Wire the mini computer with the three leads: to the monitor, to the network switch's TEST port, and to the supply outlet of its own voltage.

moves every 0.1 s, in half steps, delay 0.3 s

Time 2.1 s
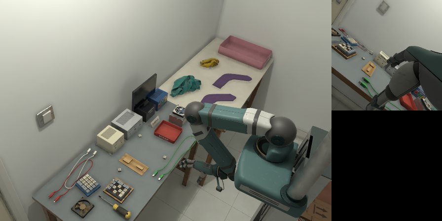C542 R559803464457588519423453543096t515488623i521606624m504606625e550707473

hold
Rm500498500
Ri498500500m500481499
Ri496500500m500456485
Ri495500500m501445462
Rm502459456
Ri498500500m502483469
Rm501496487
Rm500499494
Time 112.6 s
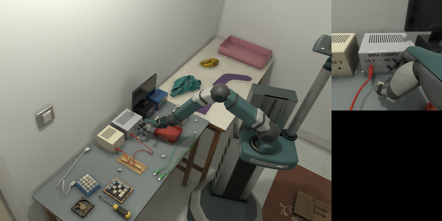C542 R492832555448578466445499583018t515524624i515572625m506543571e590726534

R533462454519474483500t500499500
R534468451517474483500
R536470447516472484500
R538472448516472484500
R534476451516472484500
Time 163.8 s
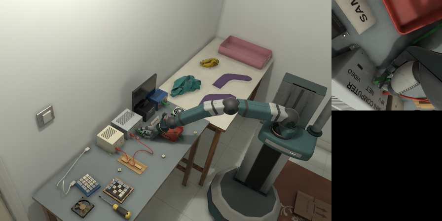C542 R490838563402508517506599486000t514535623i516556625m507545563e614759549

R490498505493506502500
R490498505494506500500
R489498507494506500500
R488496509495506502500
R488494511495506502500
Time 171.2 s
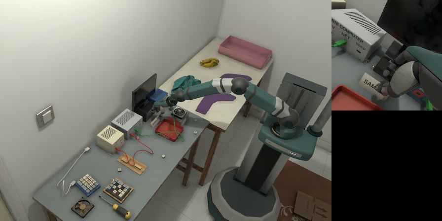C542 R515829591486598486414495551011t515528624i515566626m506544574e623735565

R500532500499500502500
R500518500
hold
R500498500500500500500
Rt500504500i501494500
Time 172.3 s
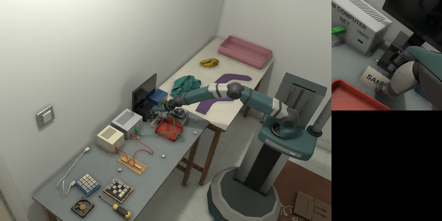C542 R513839593486598486414495551005t515532624i516560626m506544574e620745566

Rt500506498m500500497
Rt500509498i501492498m500500497
Ri501492498m500500497
Rm500500497
Rm500500497
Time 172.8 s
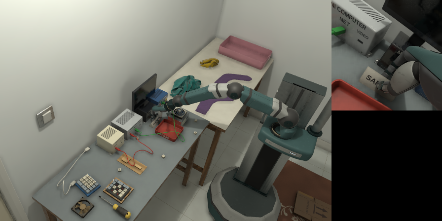C542 R513839593486598486414495551003t515532624i516557626m506544572e620745566

hold
R501502498m500500497
R502500488
R502498477497500501500
R502498469496500501500t501507498m500501498
R504500465496500501500
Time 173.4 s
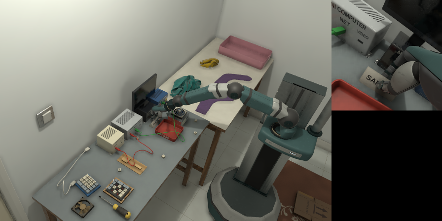C542 R513839593486598486414495551002t515533625i516557626m507544567e620745566

R504500470496500501500
R503502473t501506498i501494498
R502502484t500502499i500498499
Rt500499500i500501500
Rt500497500i500503500
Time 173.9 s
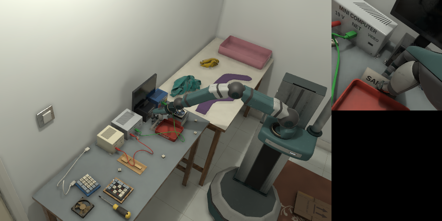C542 R514839585485597483414496551003t515533625i516557626m507545565e620742563

Rt500495500i499505500
Rt500494500i499507499m500498504
Ri499505499m500499503
Ri500502499m500498505
Rm500498504
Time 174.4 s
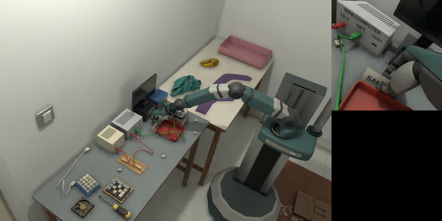C542 R514839583485597482414496551007t515530624i516560626m507545565e620741563

Rt501499500i500499500m500499504
hold
Rm500501502
Rt500501500
R500496500m499501502
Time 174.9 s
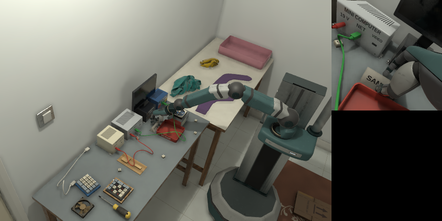C542 R514839583485597482414496551012t515526624i515564625m507542571e620741563

R500478500t500502500
R501456498t500497500i500506500
R509440493503496499500
R521438484503492497500
R543442469506488494500
R565452453506484494500
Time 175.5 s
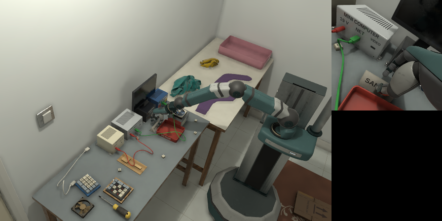C542 R514835583485597482414496551012t516527624i515565625m506543574e621738562

R579466443506484496500
R583478438506486496500
R585486439504486495500
R586488437504486495500
R586488437504486495500
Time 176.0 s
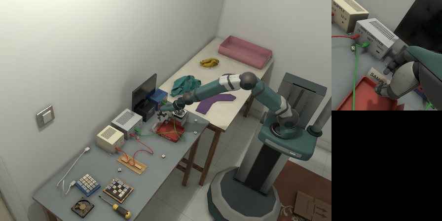C542 R528821573490599486409497541017t515524624i515570625m506543574e631718557

R586488437503486497500
R584488436506482496500
R578486441506480494500
R559488453506482494500
R537492468506486496500
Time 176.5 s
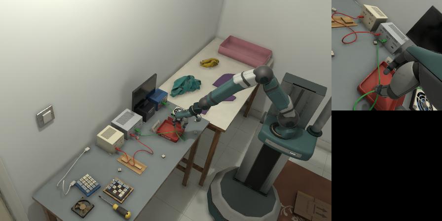C542 R552817558494599489404497528017t515524624i515570625m506543574e644702550

R517496483503492497500
hold
R501500496
hold
hold
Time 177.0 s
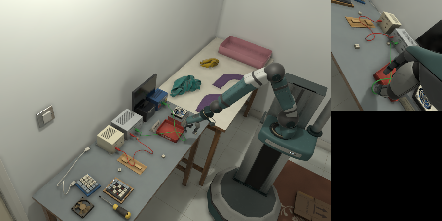C542 R566814548499600495401499515017t515524624i515570625m506543574e653695546

hold
B501500500
B505500498
B510500496
B516500495
B521500493
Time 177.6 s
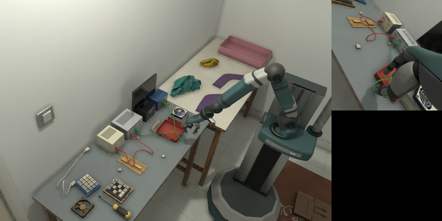C542 R566814547499600494401500514017t515524624i515570625m506543574e653695546

B526500491
B531500489
B536500488
B541499486
B545499485
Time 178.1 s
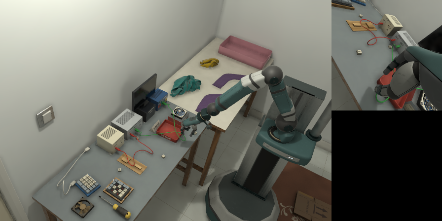C542 R560814541499600494401500517017t515524624i515570625m506543574e648695539

B549499485
B553499485
B556499482
B560499481
B563499480
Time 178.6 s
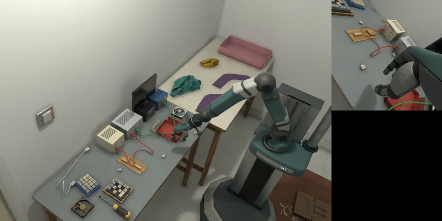C542 R546814529499600495403500522017t515524624i515570625m506543574e635695522

R499500502 B565499479
B567499478
B570498477
B572498476
B572498477
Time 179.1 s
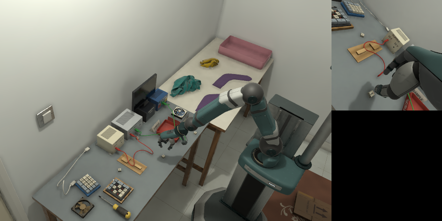C542 R526814513498600495405500530017t515524624i515570625m506543574e614695500

B573499478
B573498477
B573498476
B573498477
B572499478
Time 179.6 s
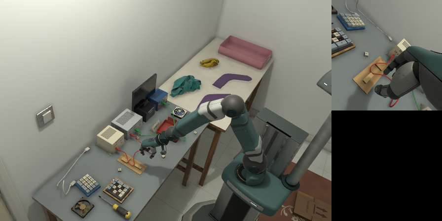C542 R501814496498600495408500538017t515524624i515570625m506543574e588695475

B570498478
B568498477
B567499479
B565499481
B562499480
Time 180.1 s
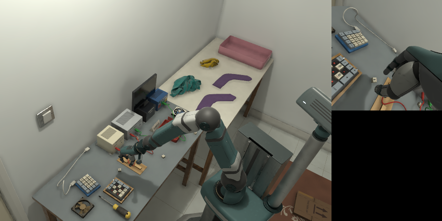C542 R474814483497600495412500547017t515524624i515570625m506543574e559695453

B559499480
B555499482
R501500498 B551499483
B547499485
R500500500 B544499486
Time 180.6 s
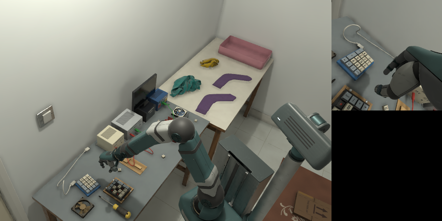C542 R450814472497600496415500553017t515524624i515570625m506543574e532695436

B539499488
B534499490
B529499492
B525499493
B519500495
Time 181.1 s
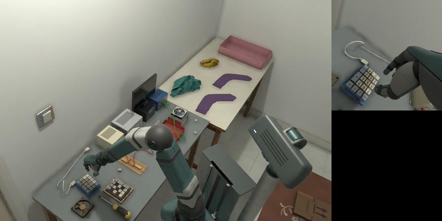C542 R433814466497600496419500558017t515524624i515570625m506543574e511695425

B514500497
B508500497
hold
hold
hold
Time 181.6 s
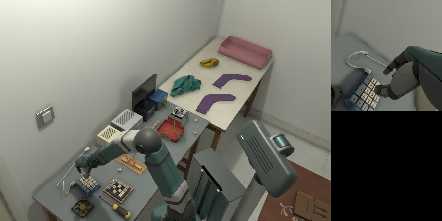C542 R424814462497600496420500560017t515524624i515570625m506543574e501695420

hold
hold
hold
R490510503496498492500t500501500
R477520505493496485500t500505499i500496499m500500499
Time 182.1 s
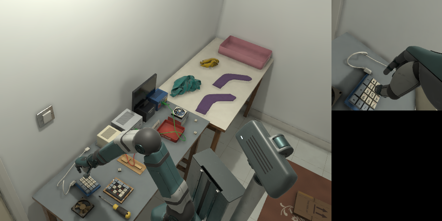C542 R424814463497600496420500560017t515524624i515570625m506543574e500695420

R465532509488494479500t499500500i500501500m500500501
R458538511486492474500t500503500i500497500m500500499
R456542512485490469500t500505499i500496499m500500497
R454544511485490469500i500495499
R454544509485490471500t500498501i500502501m500500502
